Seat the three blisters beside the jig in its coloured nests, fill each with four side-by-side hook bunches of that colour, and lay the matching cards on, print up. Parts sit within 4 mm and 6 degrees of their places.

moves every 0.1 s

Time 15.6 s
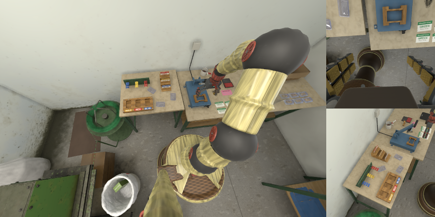C564 R585690376500600499599500510132e562544308

R499498499
B502501501
B507505502
B514510505
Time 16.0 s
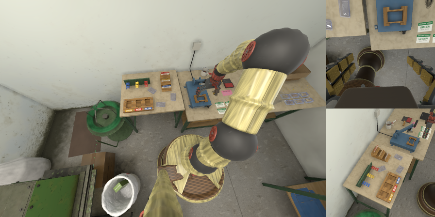C564 R584689377499600499599501510132e561544308

B521515507
B527519510
R498499500 B532523511
B536526513
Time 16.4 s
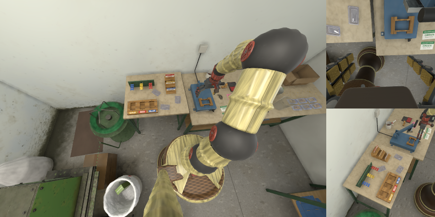C564 R584690377500600499599500510132e563544307

B538528514
B539529514
B539529514
B537527513
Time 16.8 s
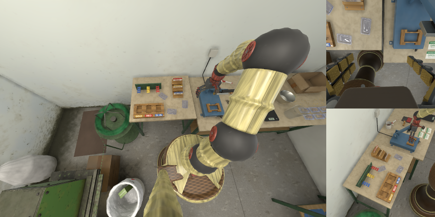C564 R585690376500600499599500510132e564544306

B534525512
B530522511
B524518509
B518512506
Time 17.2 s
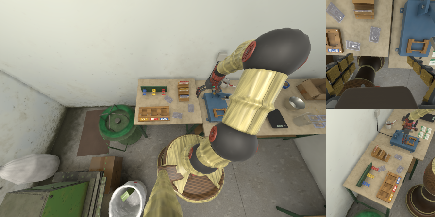C564 R585690375500600499599500510132e564544305

B511507504
hold
hold
hold
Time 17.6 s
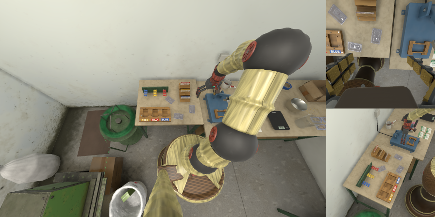C564 R585689375500600499599500510132e562544307

hold
hold
hold
hold
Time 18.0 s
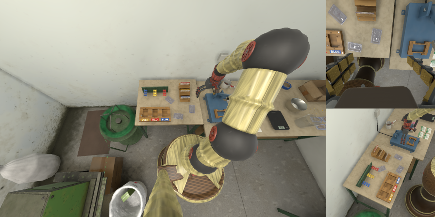C564 R585690376500600499599500510132e562544308

hold
hold
R492498506500504500460
R483499514500509500460
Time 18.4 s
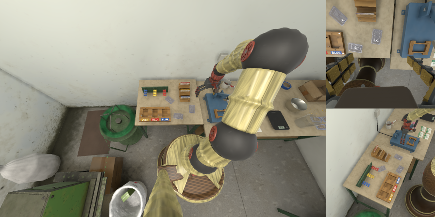C564 R583689378500600499600500507132e561544309

R478499519501515500460
R479499517501518500500
R486497511501512500500
R494498503501505500460
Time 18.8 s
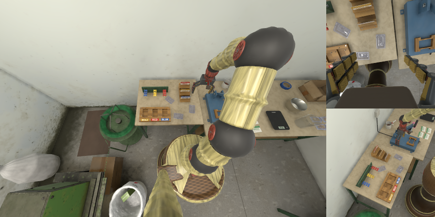C564 R576689384500600499599500487117e559546311

R500498498501500500460
R501499497501500500466
hold
hold
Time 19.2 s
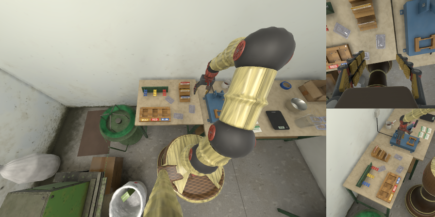C564 R576690384500600500599500487080e558545312

R499498500
hold
hold
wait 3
R500497498
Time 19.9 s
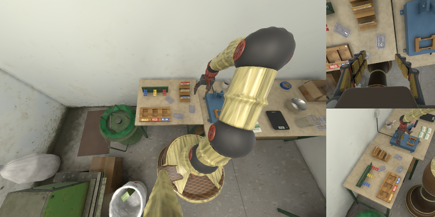C564 R576690384500600500599500487079e558545311

hold
hold
hold
hold
R499499498
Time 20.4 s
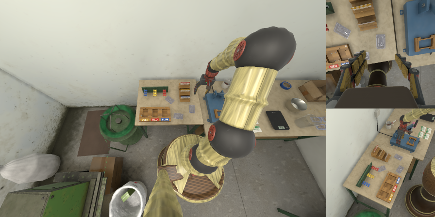C564 R576689383500600500599500487079e558545311

R499502498e501506504
R499507499e501511504
R500512499e501517504
R500516499e501520504
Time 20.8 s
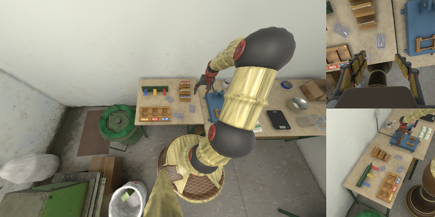C564 R576690383500600500599500487079e558544311

R500519498e501523505
R500523499e501525506
R500524499e501526506
R499523499e501526506
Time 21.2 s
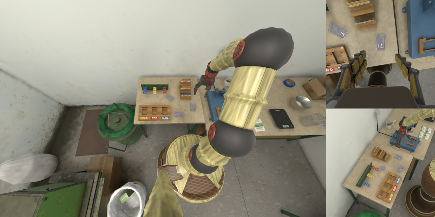C564 R576691384500600500599500487079e558545312

R499521498e501524504
R499519498e500523503
R500518498e501523503
R500518499e501523504
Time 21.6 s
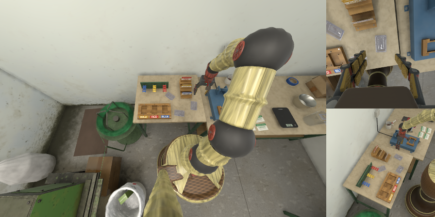C564 R576691383500600500599500487079e558546312

R500518499e501523504
R499518499e500523504
R499518499e500523503
R500520498e501524504
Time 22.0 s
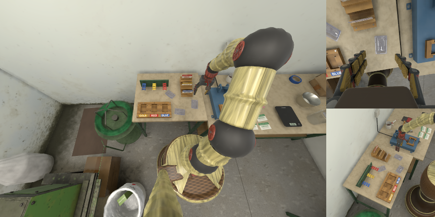C564 R576691383500600500599500487079e558545312

R500520498e501524504
R500520499e501523504
R499519499e501523504
R499517499e500522503
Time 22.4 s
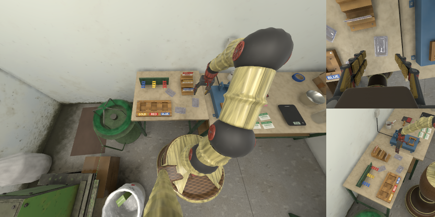C564 R576691383500600500599500487079e558545312

R500517499e500522503
R500517499e501522503
R500518498e501522504
R500518499e501522504
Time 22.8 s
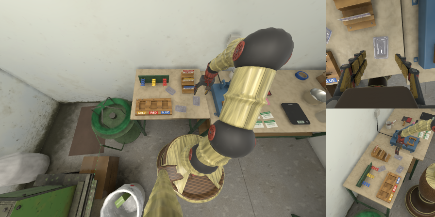C564 R576691383500600500599500487079e558545312

R500518499e501522504
R499519499e501522504
R499518499e500521504
R499516499e500521503
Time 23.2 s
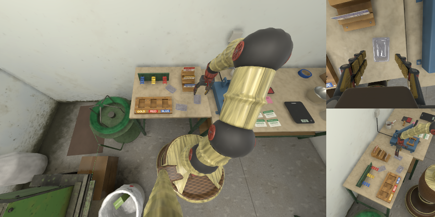C564 R576691384500600500599500487079e558545312

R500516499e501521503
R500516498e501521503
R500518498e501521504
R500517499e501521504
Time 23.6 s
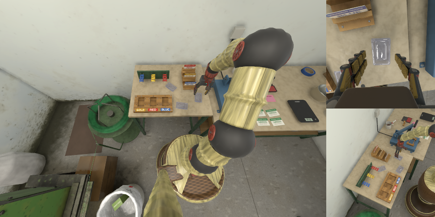C564 R576691383500600500599500487079e558545312

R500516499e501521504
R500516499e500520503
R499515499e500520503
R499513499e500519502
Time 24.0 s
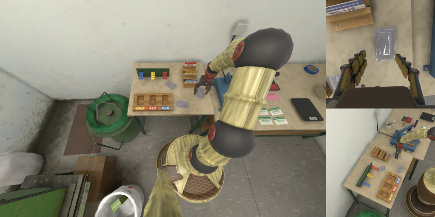C564 R576691384500600500599500487079e558545312

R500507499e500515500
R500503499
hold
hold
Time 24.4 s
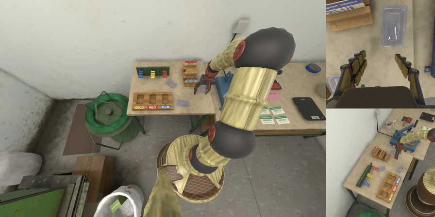C564 R576690384500600500599500487079e558546311

hold
hold
hold
R505492507
R512484517
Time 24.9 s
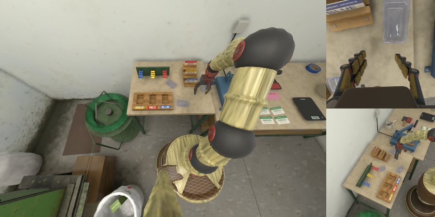C564 R577689384500600500599500487079e558546312

R520474530
R524472536499501501500
R526476538
R523488534
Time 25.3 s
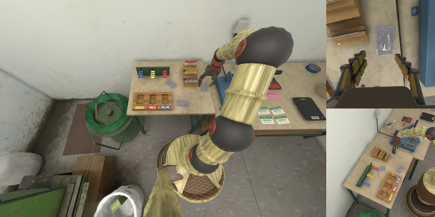C564 R586679398499600499599501486079e562548317

R515510522
R506530508
R500534499
R498524498
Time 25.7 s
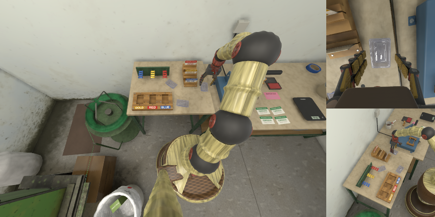C564 R590688404499600499599501486079e565555324

R498511498
hold
hold
hold
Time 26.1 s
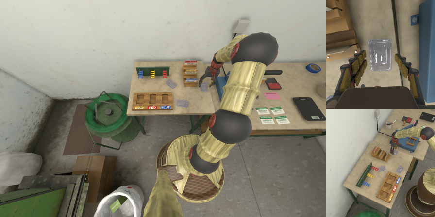C564 R589691404500600500599500486079e566556325

hold
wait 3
R499498500
hold
hold
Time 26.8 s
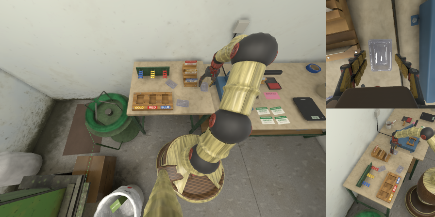C564 R589691404500600500599500486079e566556325

hold
R499503498
R499506497
R499508497
R499504499
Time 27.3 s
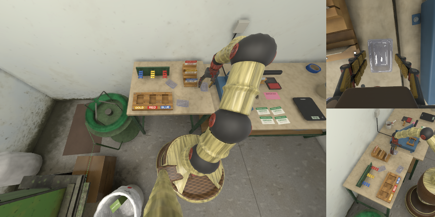C564 R589694403500600500599500486079e566557326

R499502499
hold
R499499499501500499485
R499498499
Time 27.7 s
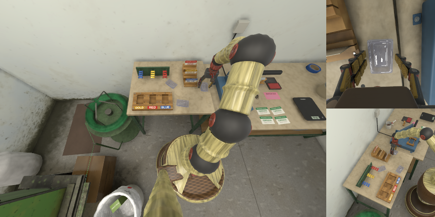C564 R589695403500600500599500486079e566557326

R499498499500500500500
hold
hold
hold
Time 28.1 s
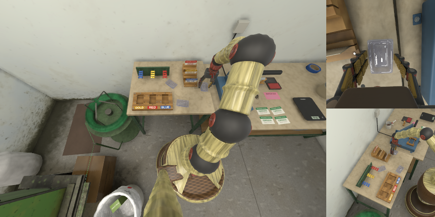C564 R589695404500600500599500486068e566557326

hold
hold
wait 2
R499489498
R497480497
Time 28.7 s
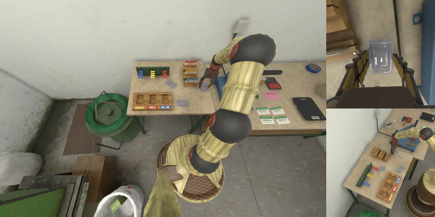C564 R589694403500600500599500486065e566557326

R487471494500499500500
R473471489500498500500
R459479485500497500500
R449491480500497500500
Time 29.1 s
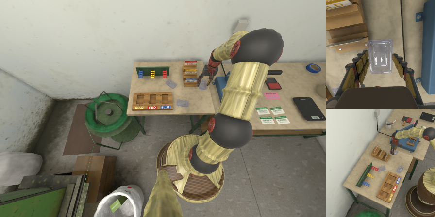C564 R580684400500600500599500489065e560550319

R445499478500497500500
R445499479500497500500
R445498479
R445498478499498501500
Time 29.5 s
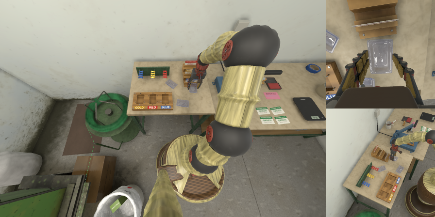C564 R561684393501600501600499492065e550545313

R445499478499497501500
R446499479500497501500
R446499479500497501500
R446499478
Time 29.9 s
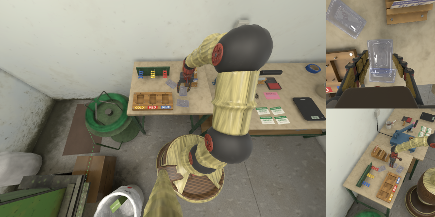C564 R536684383501600500600499496065e541542307

R446499479500497501500
R446499479
R448498479499497501500
R451498481
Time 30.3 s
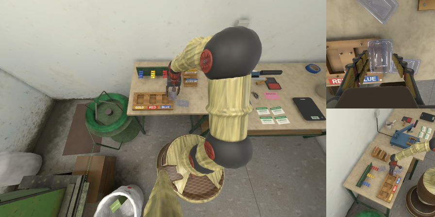C564 R515684375502600500600498500065e533540302

R461499485499498502500
R472499488
R486498493500499501500
R495498498
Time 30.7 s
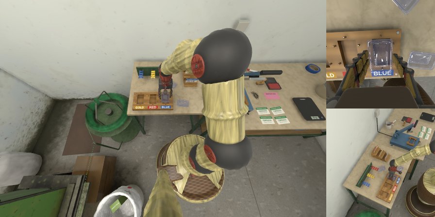C564 R503684370501600500600499501065e528540301

hold
hold
R501498499500500501500
hold
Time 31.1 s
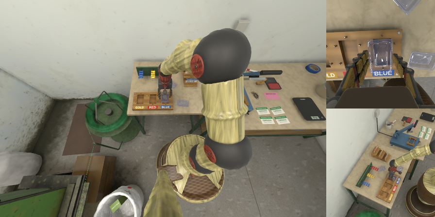C564 R502684370501600500600499502065e528540301

hold
R503504500
R505510501
R505514501
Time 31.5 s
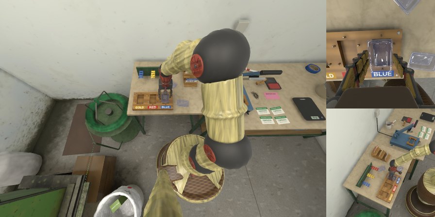C564 R503686371500600500600500502065e528541302

R503513500
R501510499
R501507499500500500508
R501503499
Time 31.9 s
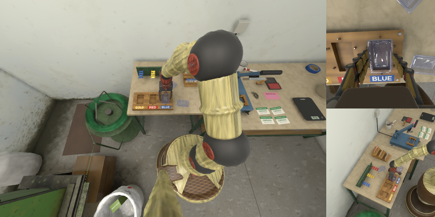C564 R503691371500600500600500502065e527543305

hold
hold
hold
hold
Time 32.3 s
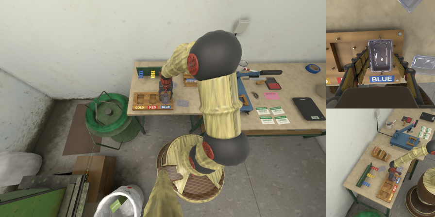C564 R503691371500600500600500502072e527543305

hold
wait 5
R502498499
hold
hold
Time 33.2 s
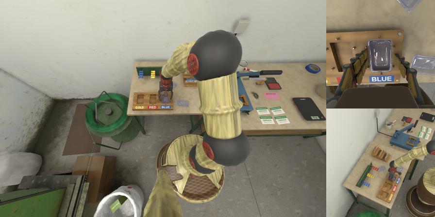C564 R504691371500600500600500502073e527543305

hold
R501491499
R502483501500499500505
R505478512501493500500
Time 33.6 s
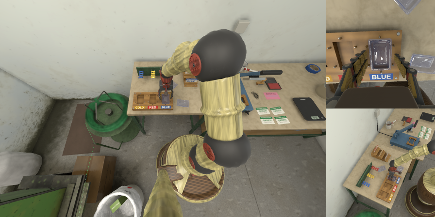C564 R504687371500600500600500503073e528542303

R509480524500486500500
R513482537500479500500
R516484544500475500500
R517485546500473500500
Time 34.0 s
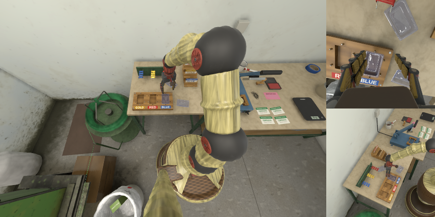C564 R509681387500600499595500533078e530543308

R516484546501473500500
R516484545501473499500
R516487544501474499500
R514501537501477500500
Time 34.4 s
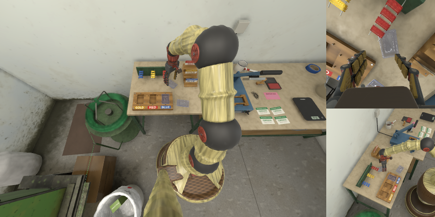C564 R515676405500600499576500565078e532548318

R511516529501482500500
R506528515501489500500
R502531505
R501527498
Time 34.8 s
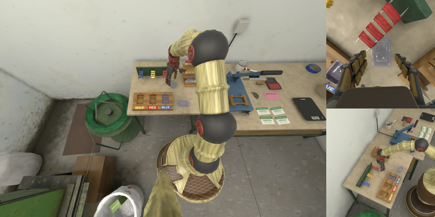C564 R517687411500600500566501575078e532555326

R501519498
R501509499
hold
hold
hold
